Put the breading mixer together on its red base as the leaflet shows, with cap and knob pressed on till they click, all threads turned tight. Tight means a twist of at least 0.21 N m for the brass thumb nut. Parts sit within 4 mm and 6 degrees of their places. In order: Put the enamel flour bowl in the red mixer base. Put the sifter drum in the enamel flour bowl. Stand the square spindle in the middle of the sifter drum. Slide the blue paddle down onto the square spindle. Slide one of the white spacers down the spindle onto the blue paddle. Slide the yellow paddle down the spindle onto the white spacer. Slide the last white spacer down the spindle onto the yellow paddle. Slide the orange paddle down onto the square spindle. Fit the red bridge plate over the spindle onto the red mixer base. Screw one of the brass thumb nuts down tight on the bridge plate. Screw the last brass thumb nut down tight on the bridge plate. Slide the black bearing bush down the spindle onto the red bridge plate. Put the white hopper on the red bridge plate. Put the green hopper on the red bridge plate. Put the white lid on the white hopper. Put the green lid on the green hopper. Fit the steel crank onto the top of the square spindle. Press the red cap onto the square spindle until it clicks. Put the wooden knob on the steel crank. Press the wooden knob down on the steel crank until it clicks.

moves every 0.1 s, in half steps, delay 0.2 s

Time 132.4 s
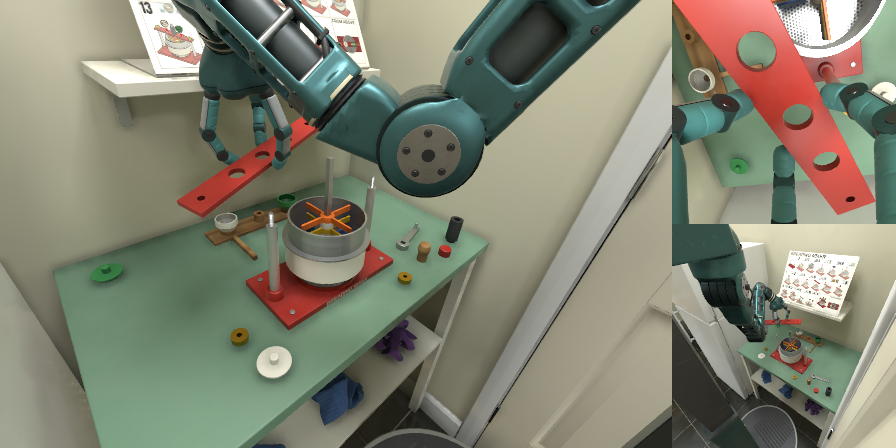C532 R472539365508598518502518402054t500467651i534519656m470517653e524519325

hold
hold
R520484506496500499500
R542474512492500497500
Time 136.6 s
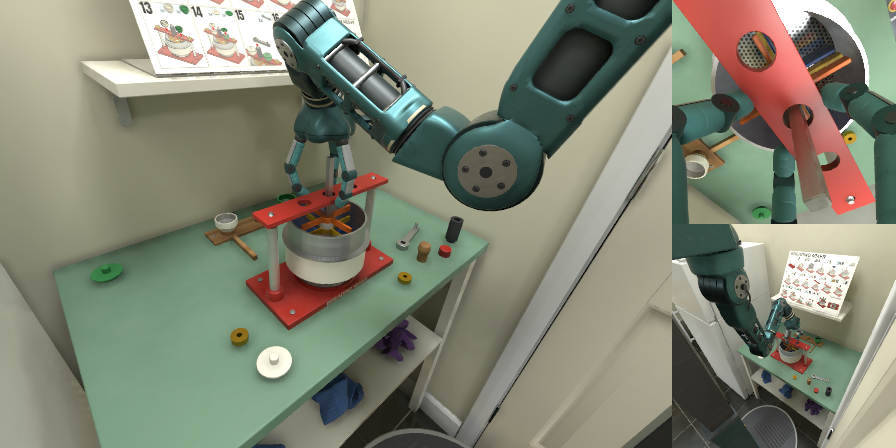C532 R498561376504600494472496404054t500467651i534519656m470517653e544526330

R500510500
R500508500
R500506500
hold
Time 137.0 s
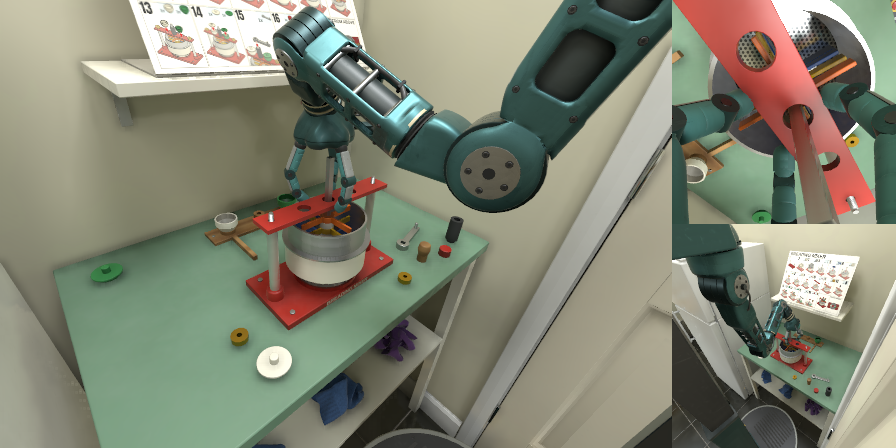C532 R498563376504600494472496404054t500467651i534519656m470517653e544526330

hold
Rt500498501i492495499m499501500
Rt500499500i499500500m499500500
R500498500i501500500
Rt500499500i501501500m499500500
Rt500498500i501501499m498501500
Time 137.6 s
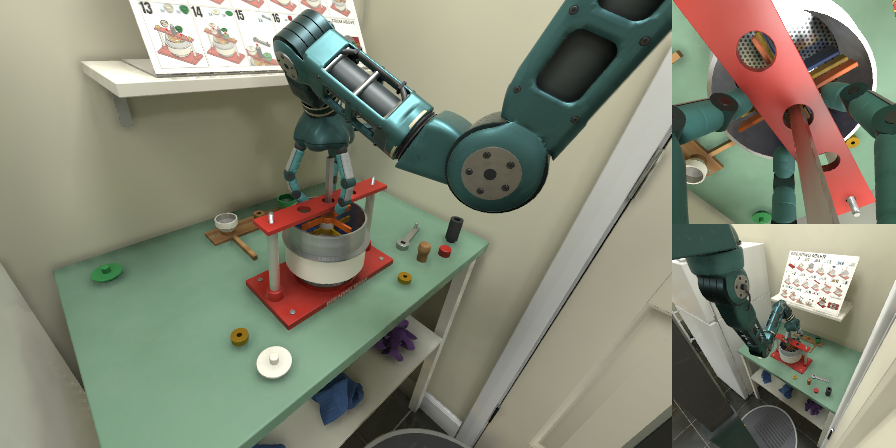C532 R498564376504600494472496404057t500465652i536521656m469518653e544526330

R500496500t500497500i502501499m497502500
R501480499500492500500t500491501i507504498m493504500
R500458500500480500500t500491501i506503498
R500438500500470500500t500494501i502501498
R500428500500466500500t500499500i499499498
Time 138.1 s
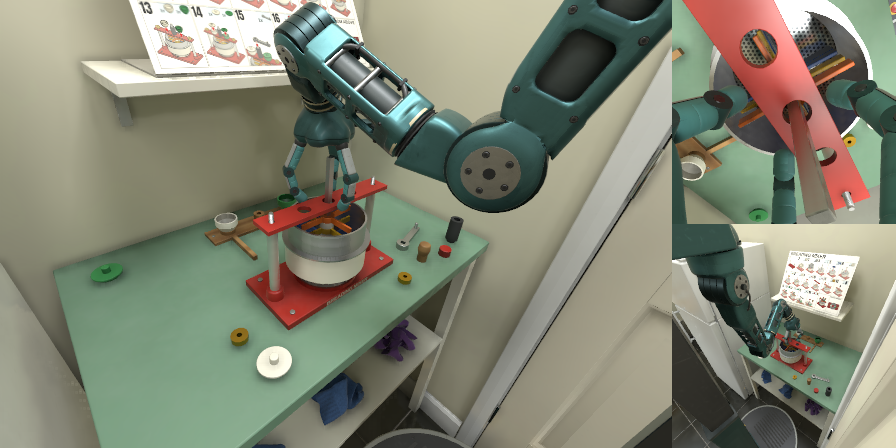C532 R498559376505600495478496403071t500457652i541523655m464521653e544526330

R500432500500468500500i498499499
R500440500499472499500
R500450500499480499500
R499458499500488500500i499499500
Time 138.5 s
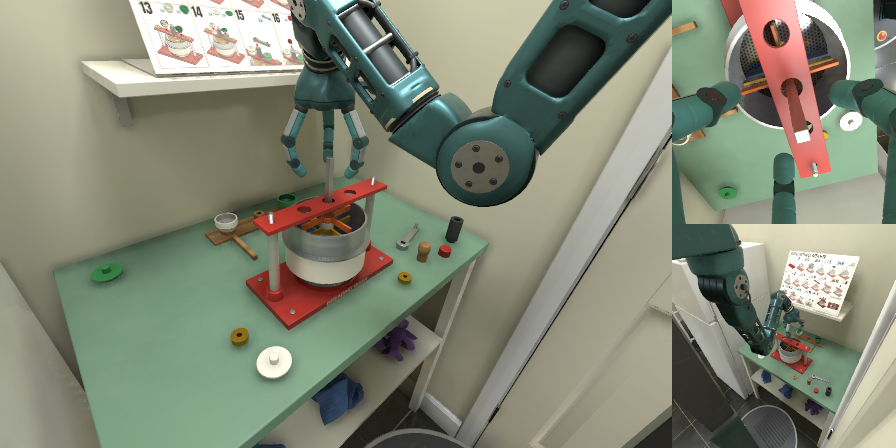C532 R498545376506600496501496400072t500456652i539523653m462522653e541525332

R494470494500492500500
R490482487500488500500
R482498473500480503500
R474514459501470504500
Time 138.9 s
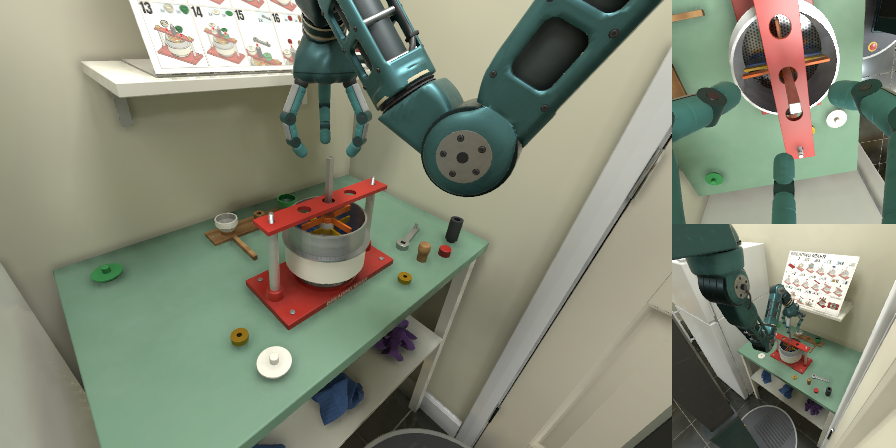C532 R497539375506600497510496401072t500456652i539522653m462522653e538524333

R468528450503464503500
R465534445503462503500
R462536442501460504500
R461538437501460504500
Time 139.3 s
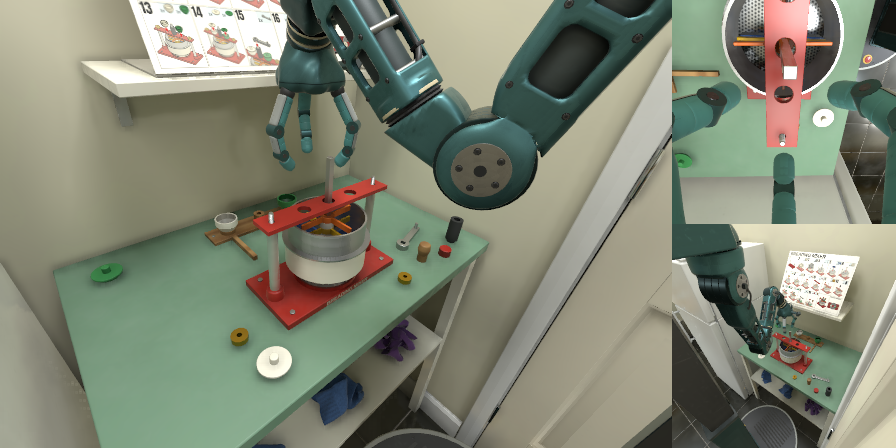C532 R490544363505600500537498407071t500456652i539522653m462522653e542526327

R457542430501460504500
R453546423500460503500
R450552420499460501500
R450558423499460501500
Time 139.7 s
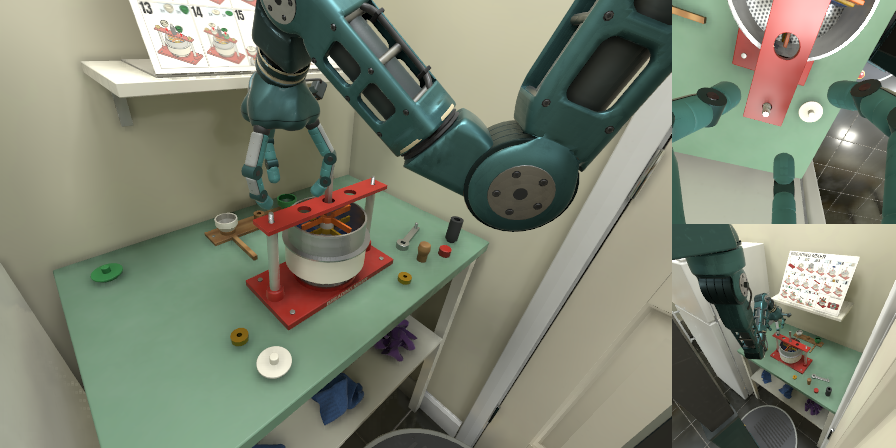C532 R482552351503600502559500420071t500456652i539522653m462522653e546527322

R455568429499460501500
R462578439499460501500
R472590449496460501500
R481594457496462501500
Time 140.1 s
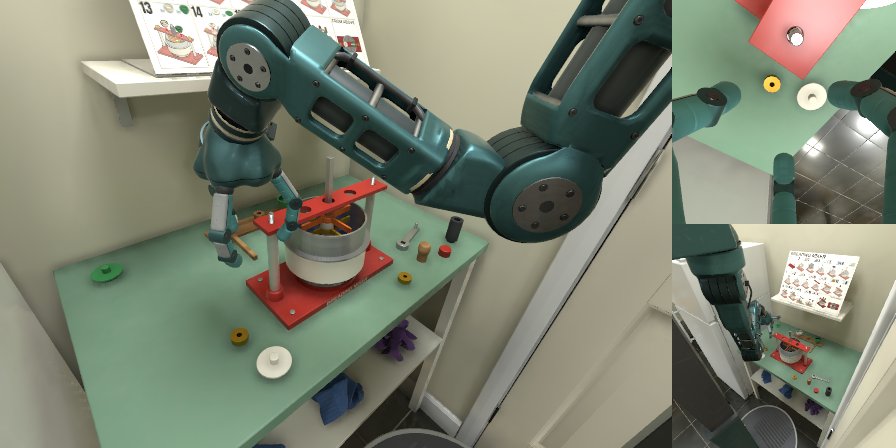C532 R472566336503600502580499440071t500456652i539522653m462522653e548528319

R485590467497466503500
R488576473497472506500
R492558480497478503500
R494542489499484501500
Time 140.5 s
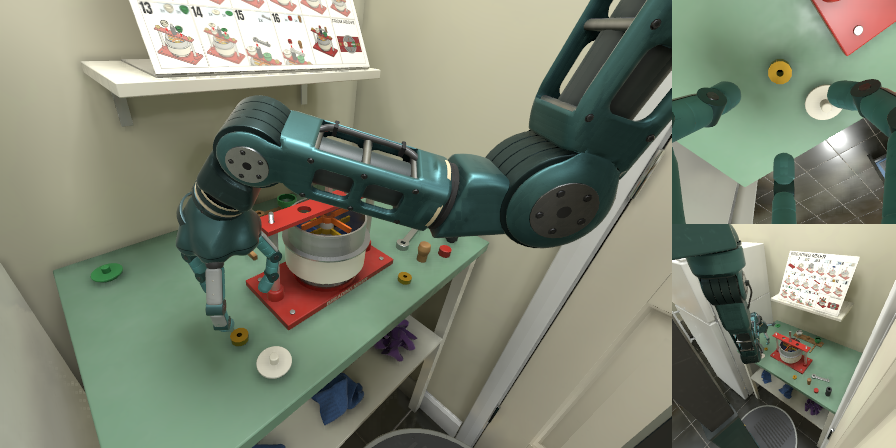C532 R469586327501600500593499464071t500456652i539522653m462522653e550528318

R496522496
hold
R500500500499500501500
hold
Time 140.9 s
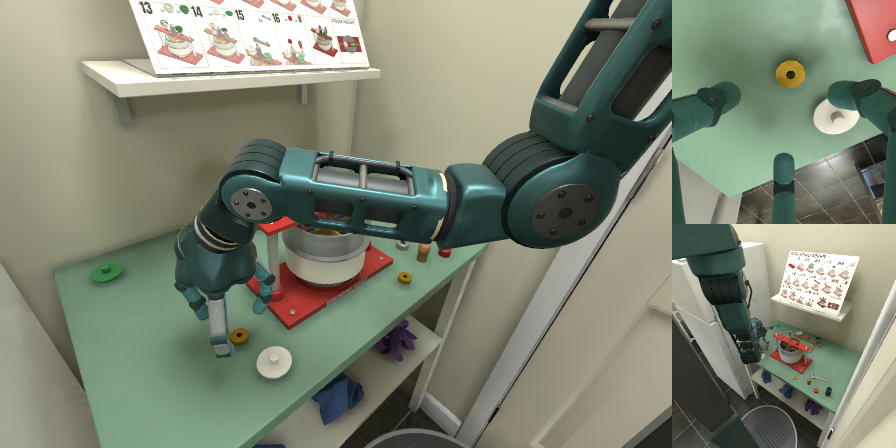C532 R468590326501600500595499469071t500456652i539522653m462522653e550528318

hold
R501508504t500503500i497498500m503498500
R501518507t500508500i492495500m508496500
R503524509t500512500i489494500m511494500
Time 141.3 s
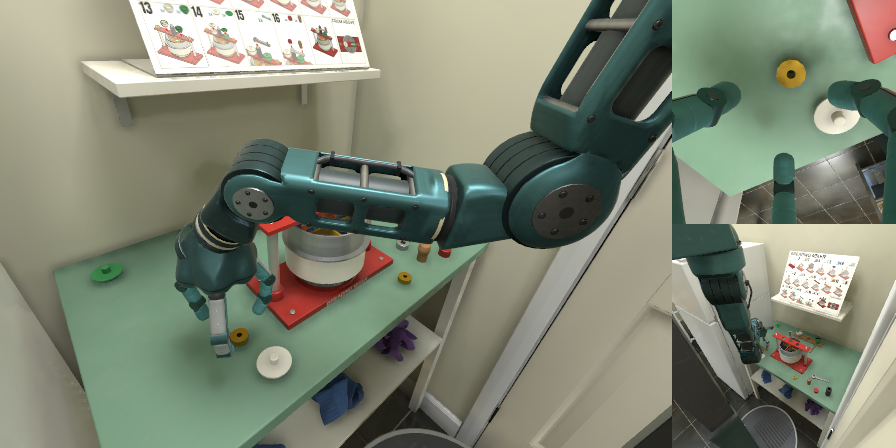C532 R468590326500600500595499469070t500457652i538522653m463522653e550528318

R501522510t500504499i494497498m505497498
R500522508t500514496i482490493m518490493
R501522507501500501500t500503500i497499500m502499500
R501528510t500509498i489494497m511494497
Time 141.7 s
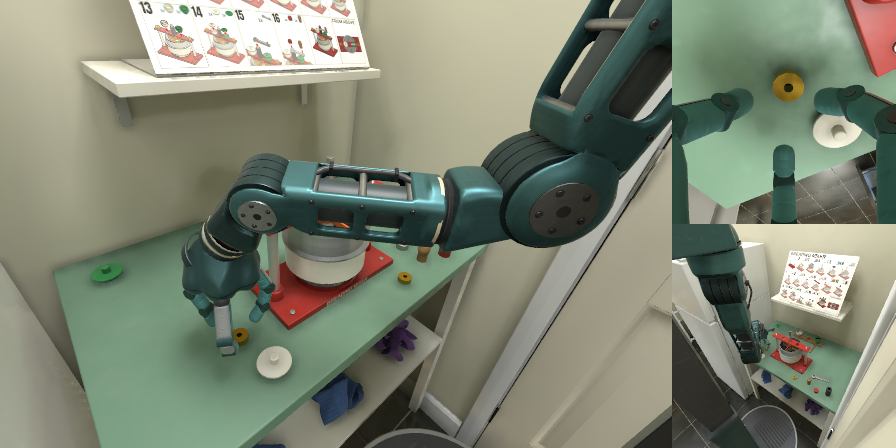C532 R468595328501600500595499469045t500468651i526515651m474515650e550528318

R501534513t500497502i505503503m494503503
R501532513i505503502
R501526510
R500514506
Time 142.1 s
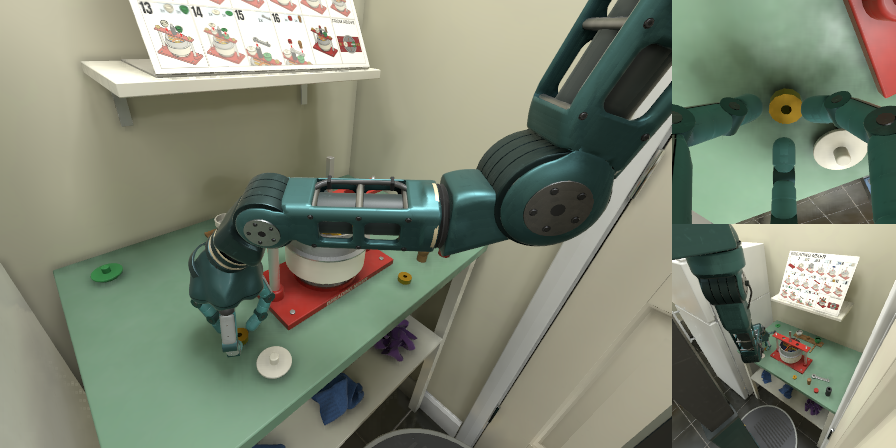C532 R469602330500600500595500469040t500471652i524514652m476514651e549528319

R501506501
hold
hold
Rt500505500i496497500m504498500
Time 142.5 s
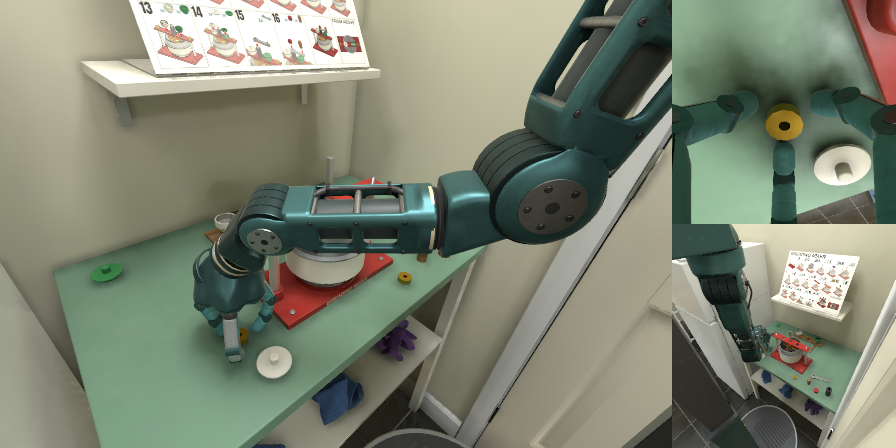C532 R469604331500600500595500469045t500469652i527515652m473515652e549528319

hold
Rt500505500i495497500
Rt500505500i495497500m504498500
Rt500505500i496497500m504498500
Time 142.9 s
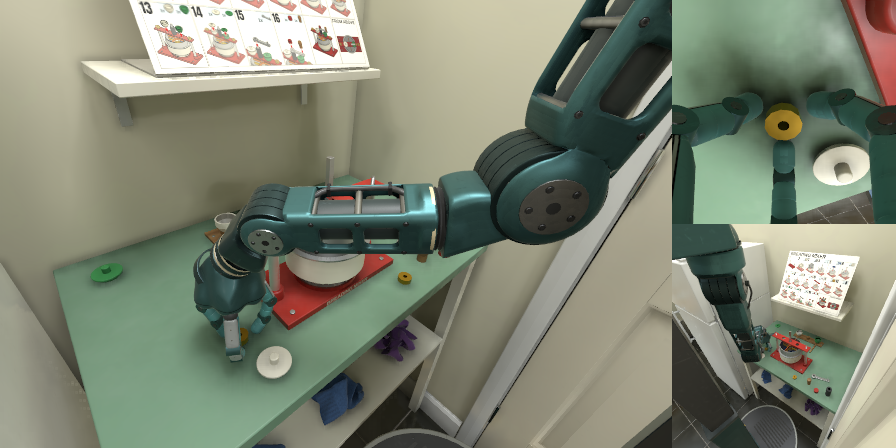C532 R469604331500600500595500469036t500474652i523513653m477514652e549528319

Rt500505500i495497500m504498500
Rt500505500i495497500m504498500
Rt500505500i495497500m504498500
Rt500499500i500500499
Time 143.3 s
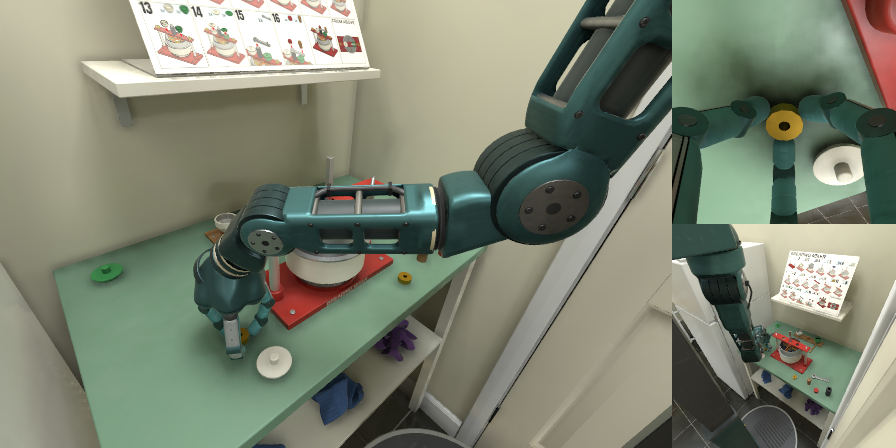C532 R469604331500600500595500469025t500480653i518510653m481511652e549528319

Rt500504498i495497497m504498498
Rt500509496i488493494m510494495
Rt500513494i484491492m513492493
R500488500t500510496i488493494m510494495
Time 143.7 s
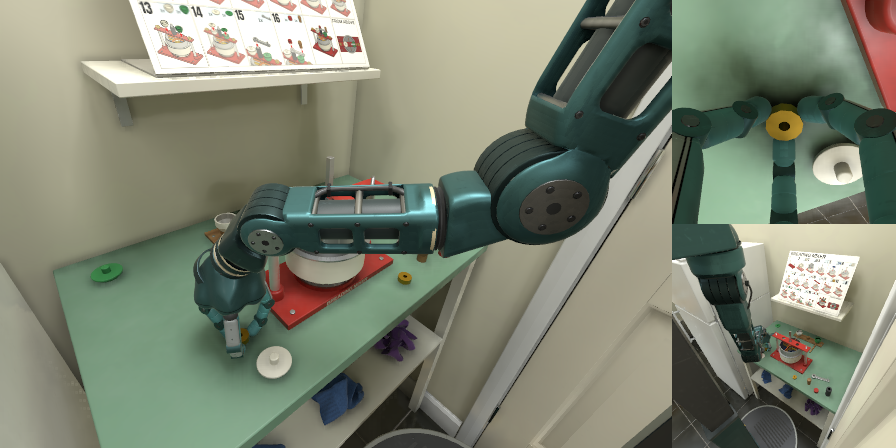C532 R469604331500600500595500469023t500481652i517510652m482510652e549528319

R497466500t500509496
R490444496499502499500
R480430489497506497500
R480418489496510499500t500510496i488493494m511493494
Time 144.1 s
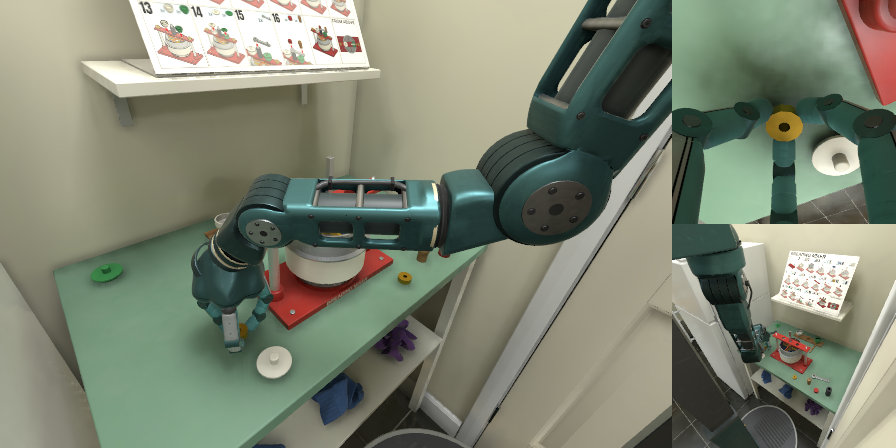C532 R468597331500600500595500468022t500481652i517510652m482510652e549528319

R492408497497514497500t500511495i486492493m513492493
R511404511497516497500t500512494i484491492m514492492
R529402527497518497500t500513494i484490491m515491492
R544406536499518499500
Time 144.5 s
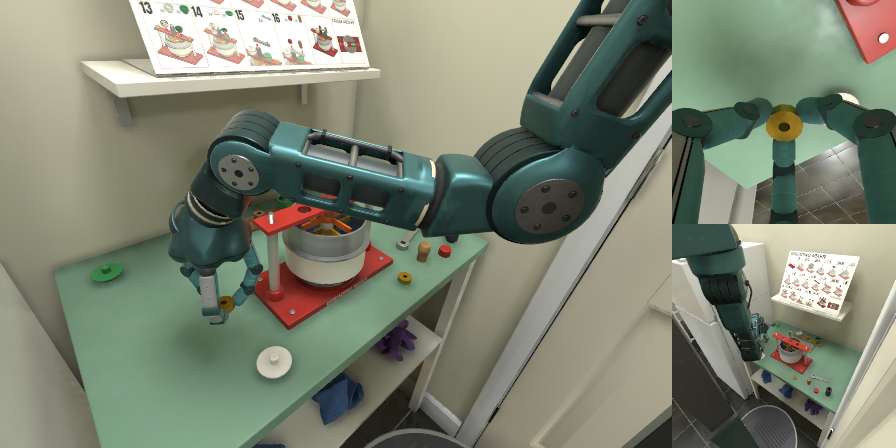C532 R466579330501600498592498460022t500482652i517510652m483510652e547528319

R549408541500518500500
R545418546501518499500
R535430547501516499500
R524448550501514499500
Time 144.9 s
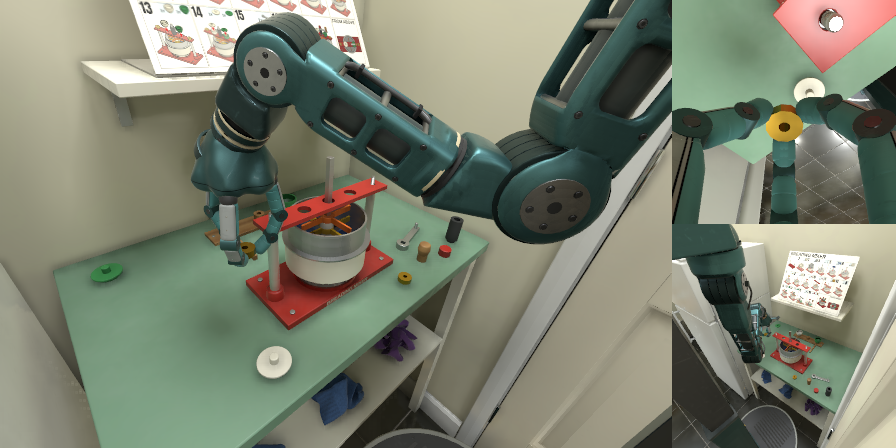C532 R476560338500600497585498448021t500482652i517510652m483510652e550528320

R514464557504514499500
R505480557504512499500t500511495i486491493m512493494
R502492548504508499500t500509496i489493494m510494495
R501500533503506500500
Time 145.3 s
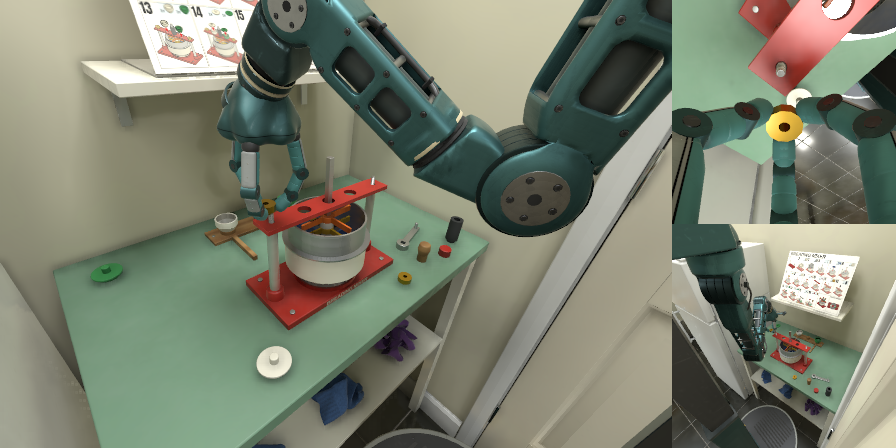C532 R479551349500600499580499440022t500482652i517510652m483510652e547527323

Ri489493494
R500500503i489493494
hold
hold
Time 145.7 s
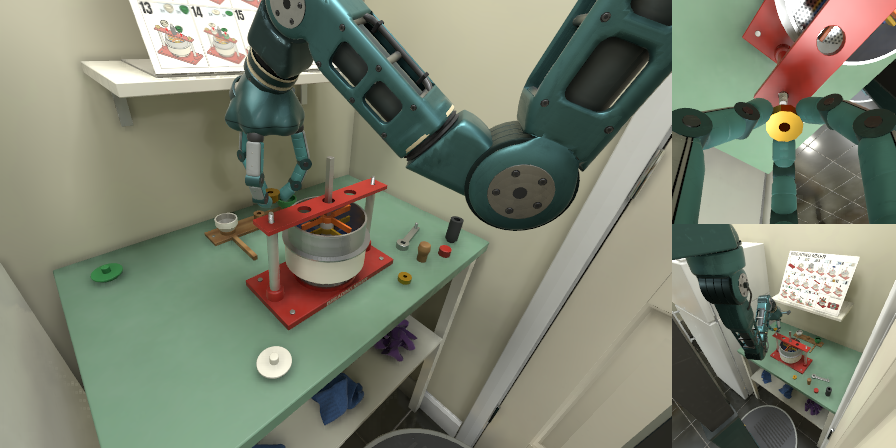C532 R479551353500600500578500438022t500482652i517510652m482510652e547527324

R500502500
R500508500
R500512500501500499500
R500512500
R500510500503500500500
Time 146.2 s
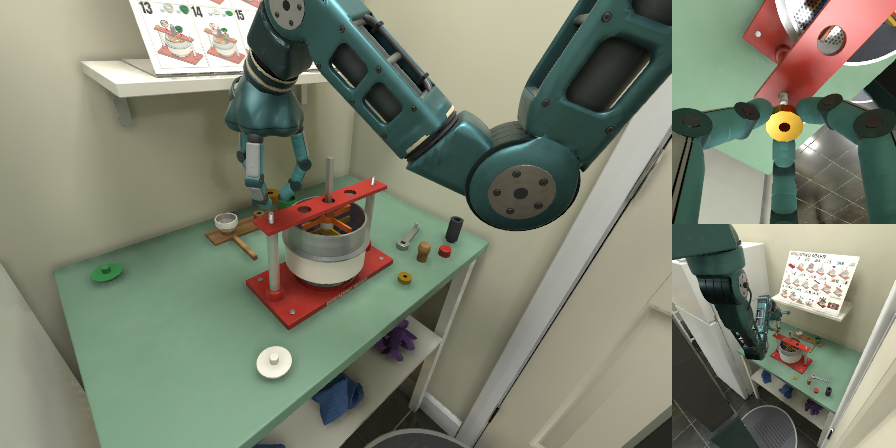C532 R479553353500600500578500438022t500482652i517510652m482510652e547527323

R500510500
R500512500
R499512501
R500512500
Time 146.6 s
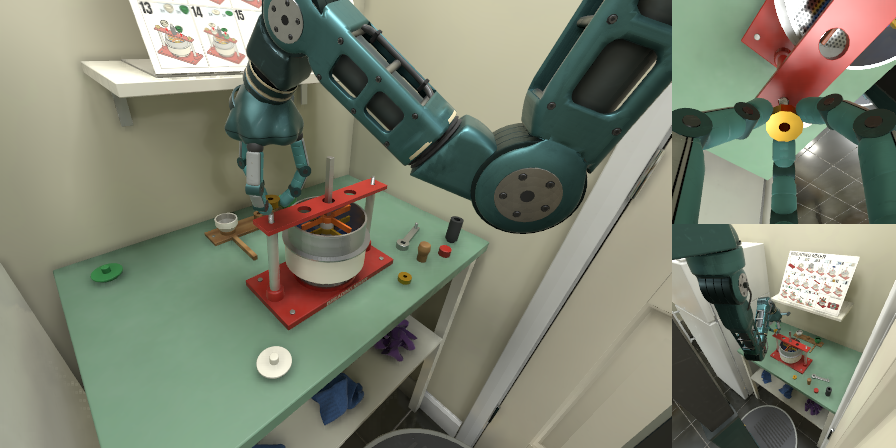C532 R479555353501600502578500438022t500482652i517510652m482510652e548528323

R500512500
R500512500
R500510500
R500510500
